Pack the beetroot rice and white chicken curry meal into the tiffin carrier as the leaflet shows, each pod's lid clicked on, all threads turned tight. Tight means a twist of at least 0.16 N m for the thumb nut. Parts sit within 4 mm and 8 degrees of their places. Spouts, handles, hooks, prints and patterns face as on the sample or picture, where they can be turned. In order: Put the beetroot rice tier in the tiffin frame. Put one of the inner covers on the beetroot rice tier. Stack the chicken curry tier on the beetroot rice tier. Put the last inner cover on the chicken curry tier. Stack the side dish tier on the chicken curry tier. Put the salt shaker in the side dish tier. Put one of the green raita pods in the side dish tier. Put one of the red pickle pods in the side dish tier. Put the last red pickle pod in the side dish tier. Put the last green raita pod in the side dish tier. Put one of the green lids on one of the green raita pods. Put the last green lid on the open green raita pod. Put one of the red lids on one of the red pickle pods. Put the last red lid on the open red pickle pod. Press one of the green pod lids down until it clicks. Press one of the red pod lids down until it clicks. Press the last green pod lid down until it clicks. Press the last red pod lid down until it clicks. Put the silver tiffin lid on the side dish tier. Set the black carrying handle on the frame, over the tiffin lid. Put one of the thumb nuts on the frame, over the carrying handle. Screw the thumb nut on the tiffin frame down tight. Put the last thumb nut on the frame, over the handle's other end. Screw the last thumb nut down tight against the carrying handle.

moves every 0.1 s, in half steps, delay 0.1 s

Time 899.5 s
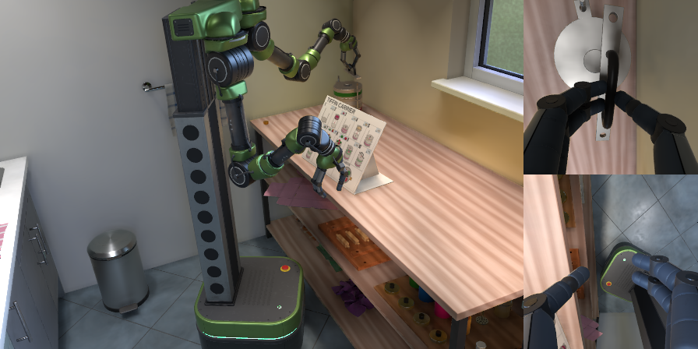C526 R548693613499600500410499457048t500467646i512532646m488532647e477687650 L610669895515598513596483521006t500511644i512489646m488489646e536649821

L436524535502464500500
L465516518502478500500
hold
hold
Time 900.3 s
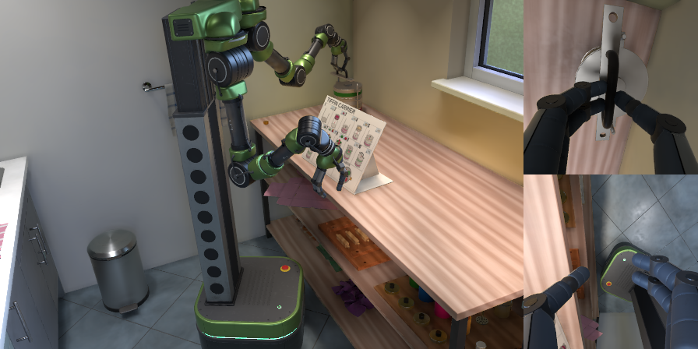C526 R548692613500600500410499457048t500467646i512532646m488532647e477687649 L600674902512598517590482541006t500511644i512489646m488489646e531654820

L545502490496498511500
L537506490498498509500
L519510494
L505516497
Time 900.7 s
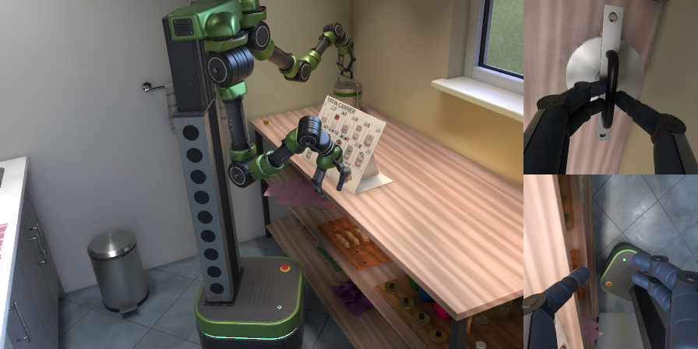C526 R548693613499600500410499457048t500467646i512532646m488532647e477687649 L608675900505599515590489542006t500511644i512489646m488489646e537649821

L498522498
L498528498
L498526498
L500520498
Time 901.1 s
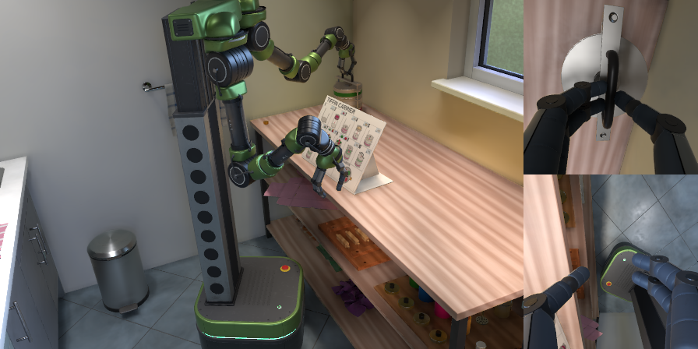C526 R547692613500600500410499457048t500467646i512532646m488532647e477687650 L608680900505599515590490542006t500511645i512489646m488489646e537649820

hold
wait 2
L496498499t500484493i500517492m500517492
L498498498500498500500t500494498i500506498m500506498
Lt500501500i500499500m500499500
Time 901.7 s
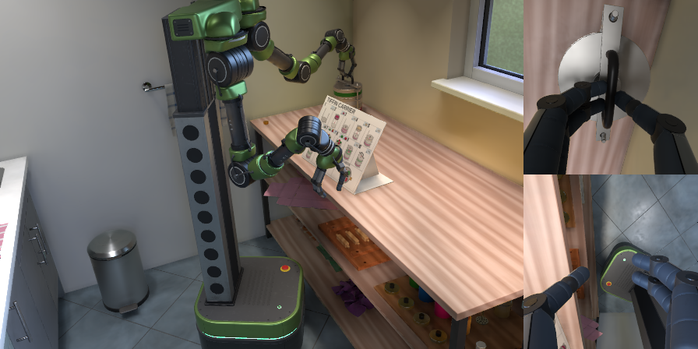C526 R547692613500600500410499457048t500467646i512532646m488532647e477687649 L608682900505599515590489542006t500511645i512488646m488489646e537650820

L498496498t500502500i500498500m500498500
L498490498t500503500i500497500m500497500
L496480499t500504500i500496500m500496500
L485464497t500507500i500493500m500493500
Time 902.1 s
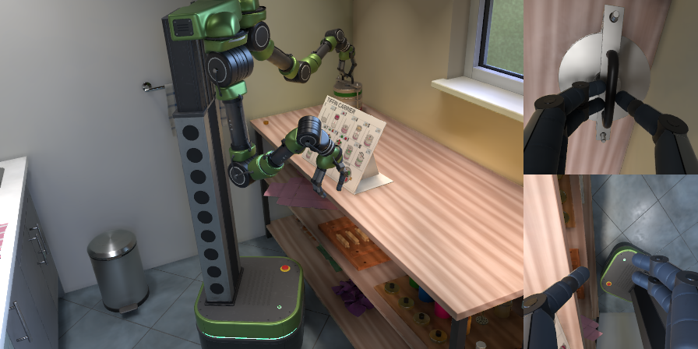C526 R547692613500600500410499457048t500467646i512532646m488532647e477687649 L608682900504599515590490543011t500514645i512486647m488486647e537650820

L470456493498496500500
L440466489498492500500
L413484487496488501500t500502500
L390506484496484501500
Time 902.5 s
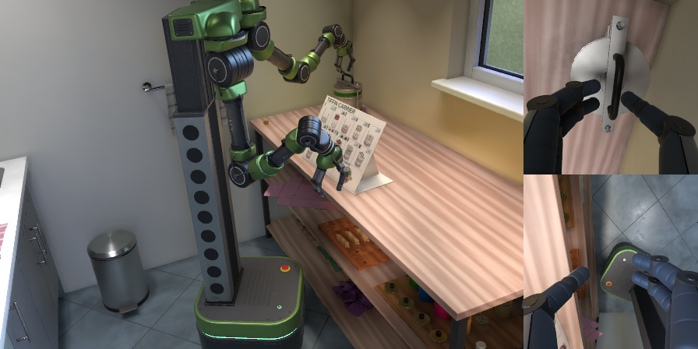C526 R548692613499600500410499457048t500467646i512532646m488532647e477687649 L604676900504599514589490545024t500521645i512480647m488480647e535651820

L377522483494482501500
L371534482494480501500
L370540480494480501500
L370544480494480501500
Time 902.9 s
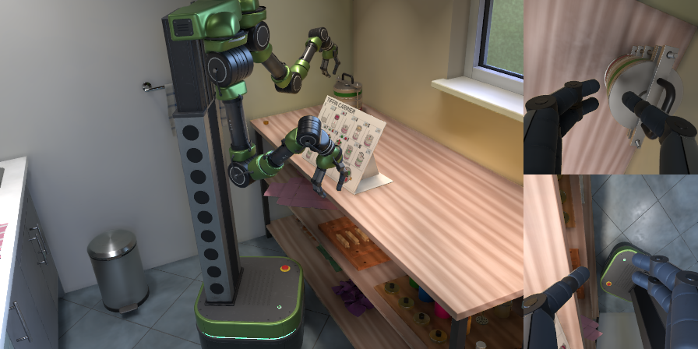C526 R547692613500600500410499457048t500467646i512532646m488532647e477687650 L583679897503599512584491554026t500522645i512479647m488479647e524662815

L373548482494482501500
L373550482494482501500
L373550482494482501500
L375552482496480501500
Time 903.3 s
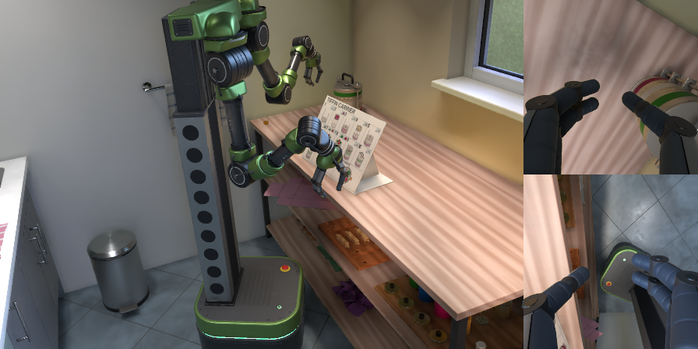C526 R547692613500600500410499457048t500467646i512532646m488532647e477687649 L560687894501600509577494564026t500522645i512479647m488479647e512671808

L375552482496480501500
L377556481494480501500
L377556483494482501500
L377558483494482501500
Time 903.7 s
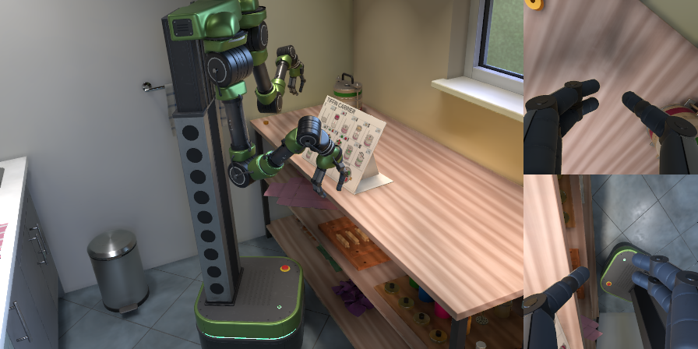C526 R547692613500600500410499457048t500467646i512532646m488532647e477687649 L538697891500600506568496573026t500522645i512479647m488479647e501678800

L377560483496482499500
L379562483496480499500
L381566484496480499500
L388568485496482501500
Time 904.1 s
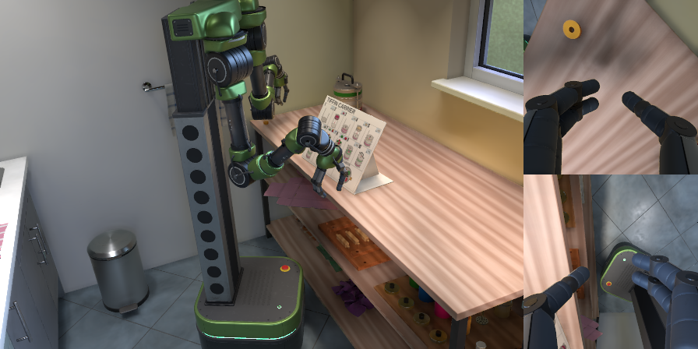C526 R547692613500600500410499457048t500467646i512532646m488532647e477687649 L516708888500600503559498580026t500522645i512479647m488479647e494682792

L398568486496482501500
L423560487496486501500
L447544492498490500500
L472526494
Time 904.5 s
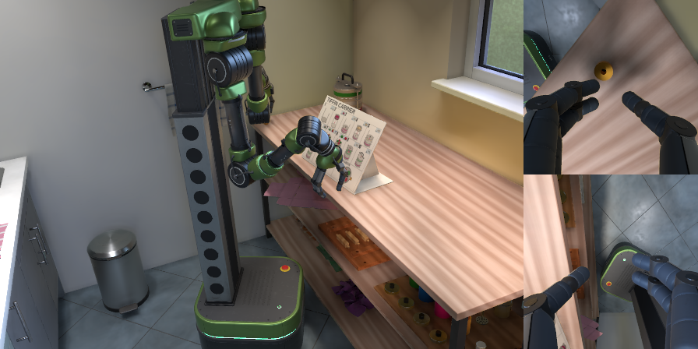C526 R547692613500600500410499457048t500467646i512532646m488532647e477687649 L498720885500600500550500587026t500522645i512479647m488479647e489684786

L489510498500498500500
hold
hold
hold
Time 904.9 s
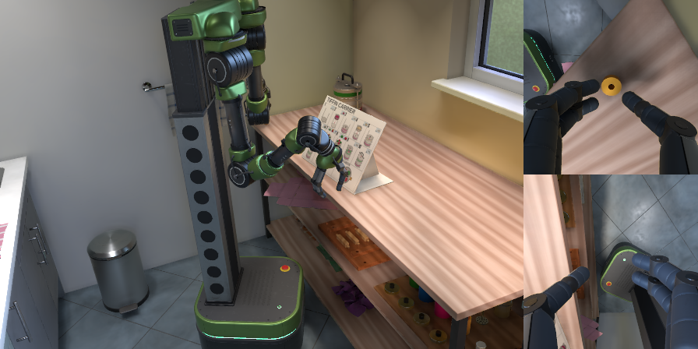C526 R547692613500600500410499457048t500467646i512532646m488532647e477687649 L495724885500600499548500588026t500522645i512479647m488479647e488684785

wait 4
R500496498 L500494500
R500482498e500482500 L500480500e500482500
R498464498e500464500 L500462500e500464500
R498448498e502450500 L498448498e500450500
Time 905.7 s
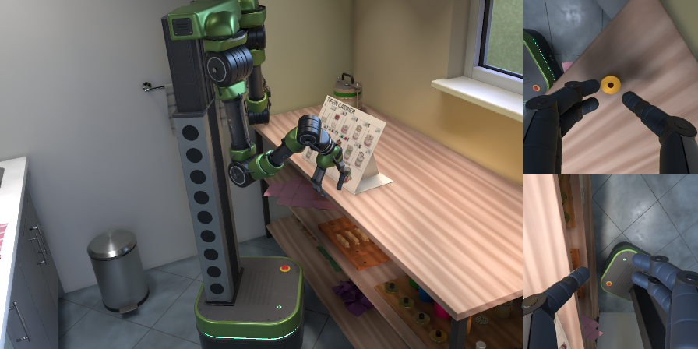C526 R548691613500600500410499457048t500467646i512532646m488532647e478686649 L495722885500600499548500588026t500522645i512479647m488479647e489683785

R498442498e503448497 L498442498e500448500
R498444498e502448498 L498444498e500448500
R498456498e497450503 L500456498e500450498
R498476500e495466505 L500474498e500466498
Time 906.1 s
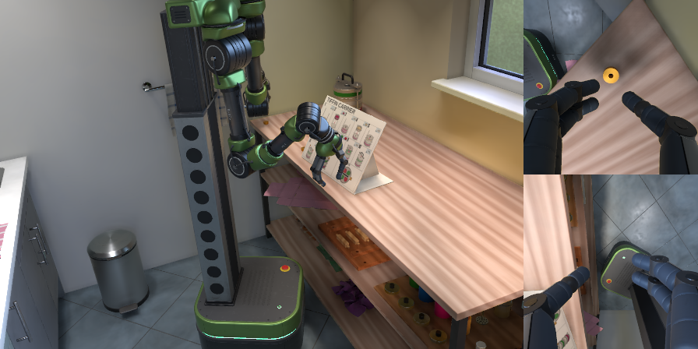C526 R547681612500600500410499457048t500467646i512532646m488532647e478677649 L495712885500600499548500588026t500522645i512479647m488479647e489674785

hold
hold
L498498500
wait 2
L498514498t500504500i500497500m500496500
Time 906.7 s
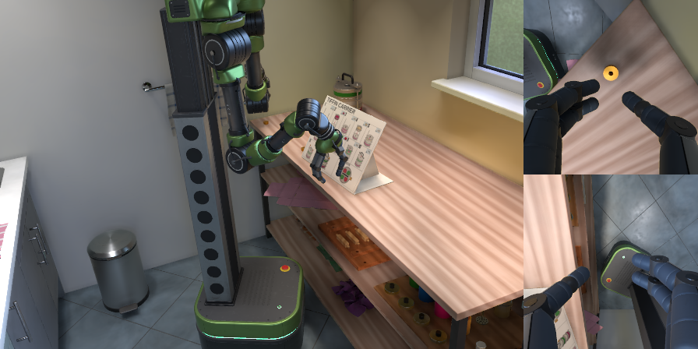C526 R547679613499600500410499457048t500467646i512532646m488532647e477673650 L495710885500600499548500588026t500522645i512479647m488479647e489670785

L500534500t500505500i500495500m500495500
L500564500i500496500m500496500
L500582502
L498588500
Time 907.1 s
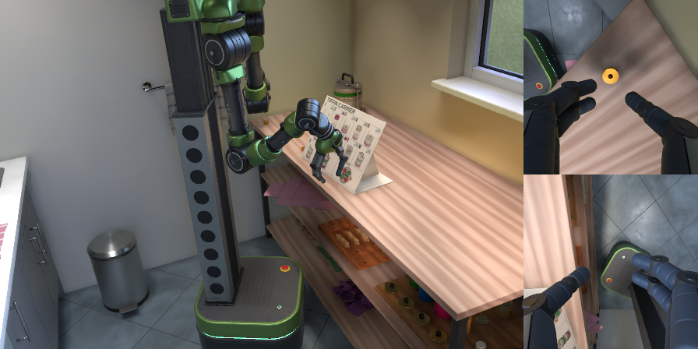C526 R547679613500600500410499457048t500467646i512532646m488532647e477673649 L495715885500600499548501588034t500526645i512475647m488475647e489670785

L500580500502498500500
L500556500
L500534498
L498514498
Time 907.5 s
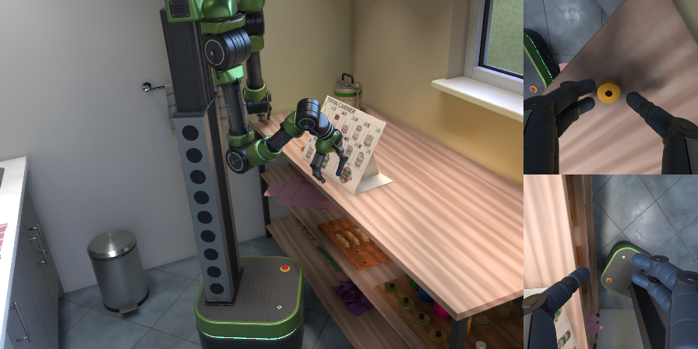C526 R547679613500600500410499457048t500467646i512532646m488532647e477673649 L495730885500600499548500588035t500527645i512475647m488475647e489670784

hold
hold
hold
Lt500496500i500506500m500505500
hold
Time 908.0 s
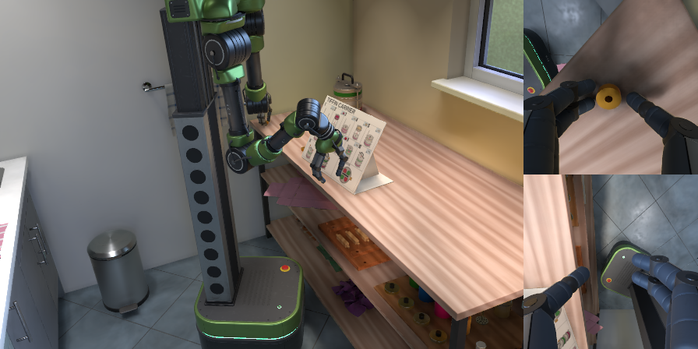C526 R547679613500600500410499457048t500467646i512532646m488532647e477673649 L495732885500600500548500588035t500527645i512475647m488475647e489670784

Lt500496501i500506500m500505500
Lt500496501i500506500m500505500
Lt500495500i500506500m500505500
Lt500494500i500506500m500505500
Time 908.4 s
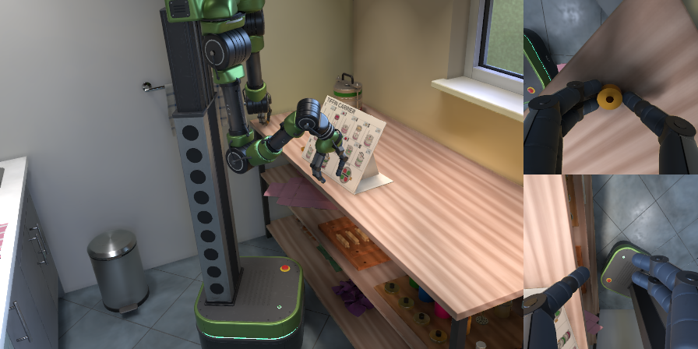C526 R547679613500600500410499457048t500467646i512532646m488532647e477673649 L495732885500600500548500588023t500521646i512482647m488481647e489670784

Lt500499500i500501500m500502500
Lt500491497i500507497m500506498
L500490498t500483492i500513494m500512495
L500480498t500477489i500518492m500517493
L498472500t500479490
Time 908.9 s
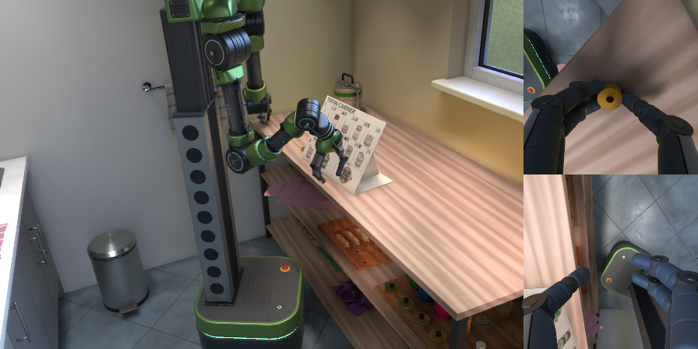C526 R547679613500600500410499457048t500467646i512532646m488532647e477673649 L495732885500600500548500588019t500519645i512483647m488483647e489670784

L498472500t500480491i500519492
L498480498t500481492
hold
hold
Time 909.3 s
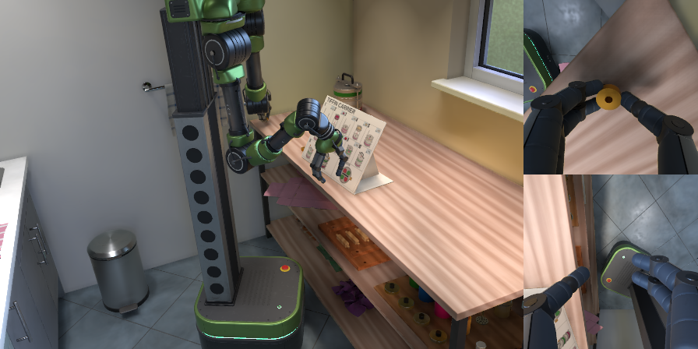C526 R547679613500600500410499457048t500467646i512532646m488532647e477673649 L495727885500600500548500588018t500518644i512483647m488483647e489670784

hold
B500500499
B497503492
B492509478
B486516463
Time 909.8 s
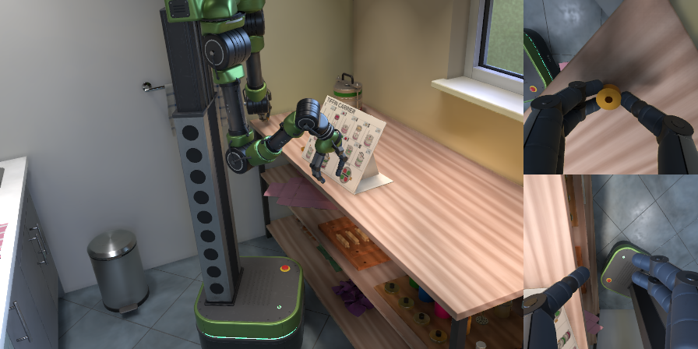C526 R547679612499600500409499458048t500467646i512532646m488532647e476673650 L496727885500600500548500588018t500518645i512483647m488483647e489670784

B481522450
B477527440
B475530432
L501500502 B474532429
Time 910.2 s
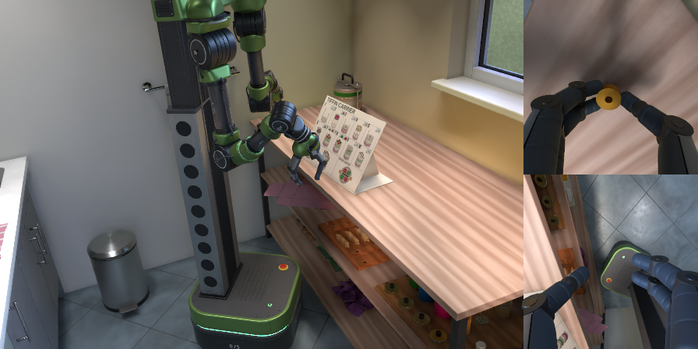C526 R525679611499600500404499471048t500467646i512532646m488532647e462673658 L514727888500600500560500580018t500518645i512483647m488483647e493670789

B475532429
R501500497 B476530433
B479526440
B482521451
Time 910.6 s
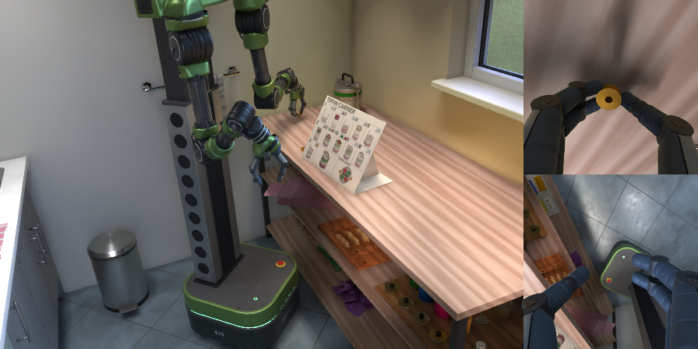C526 R495679616500600500400500492048t500467646i512532646m488532647e443673675 L543727889500600500576500565018t500518645i512483647m488483647e501670796

B487515464
B492508478
hold
hold
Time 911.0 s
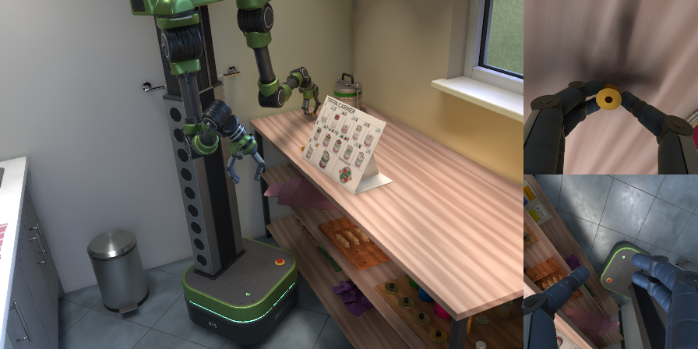C526 R479678621500600500400500503048t500467646i512532646m488532647e434673685 L558727887500600500583500556018t500518645i512483647m488483647e506670799

hold
Lm500517493
hold
hold
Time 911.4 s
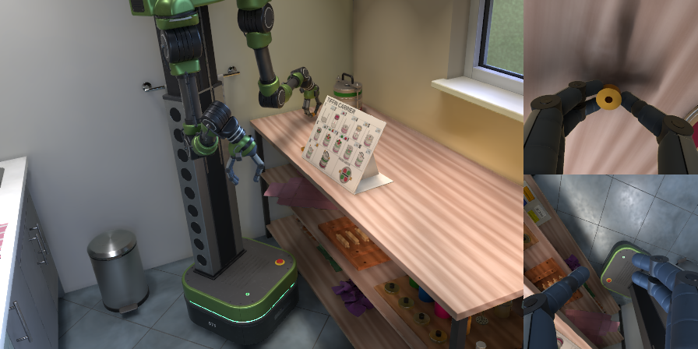C526 R479679619499600500400499503048t500467646i512532646m488532647e434673685 L558727886500600500583500556018t500518645i512483647m488483647e506670799

hold
hold
hold
L503470503
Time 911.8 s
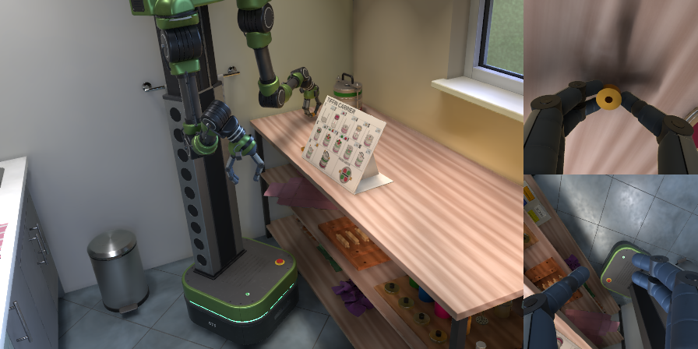C526 R479679620499600500400499503048t500467646i512532646m488532647e434673685 L558727886500600500583500556018t500518645i512483647m488483647e506670799

L509442508
L524408519500502500500
L539394530
L553386541500502500500t500482493i500520492
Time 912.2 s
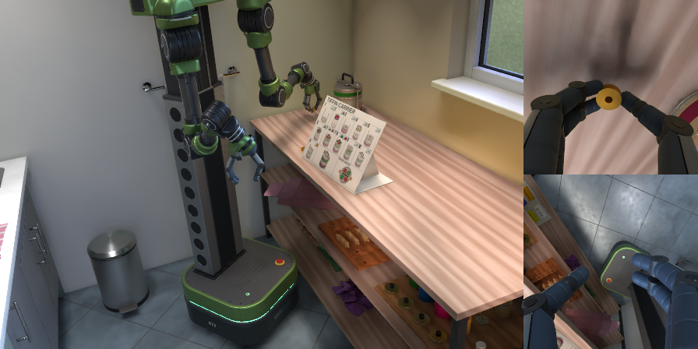C526 R479679620499600500400499503048t500467646i512532646m488532647e434673685 L560719887500600500583500556018t500518645i512483647m488483647e507670801

L561390548500502500500
L569396554
L575402557500504500500
L580406560
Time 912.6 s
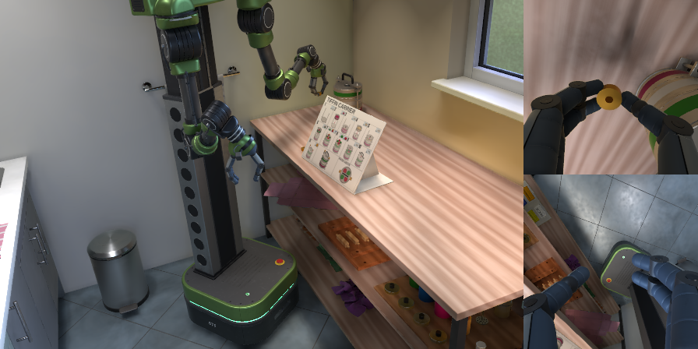C526 R479679620499600500400499503048t500467646i512532646m488532647e434673685 L571699896500600500584500555018t500518645i512483647m488483646e515664813

L582410562
L586416564500502500500
L588426567
L587450565502502499500
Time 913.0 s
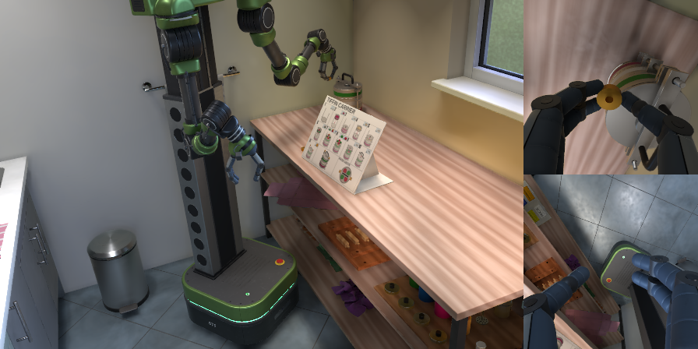C526 R479679620499600500400499503048t500467646i512532646m488532647e434673685 L586684907500600500585501553018t500518645i512483647m488483646e527653828

L578478557502502499500
L552512540
L525532520
L505532506
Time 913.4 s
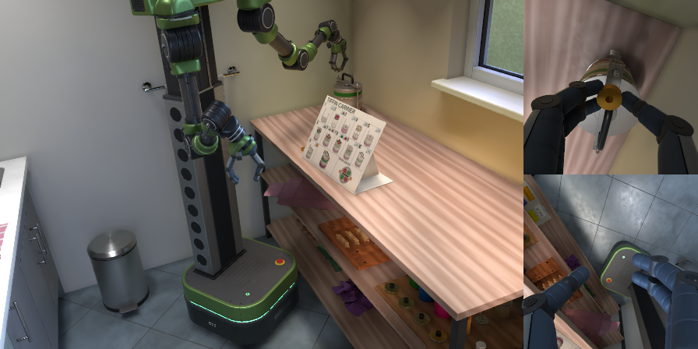C526 R479679620499600500400499503048t500467646i512532646m488532647e434673685 L600678917499600500585501552018t500518645i512483647m488483646e537639839

hold
hold
hold
hold
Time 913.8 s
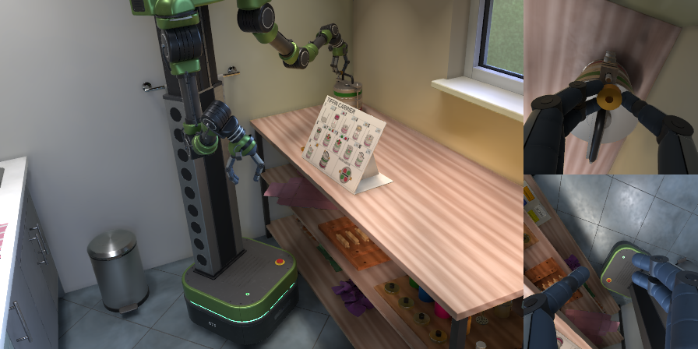C526 R479679620499600500400499503048t500467646i512532646m488532647e434673685 L601683918500600500585500552018t500518645i512483647m488483646e537639839

hold
hold
L496496501
hold
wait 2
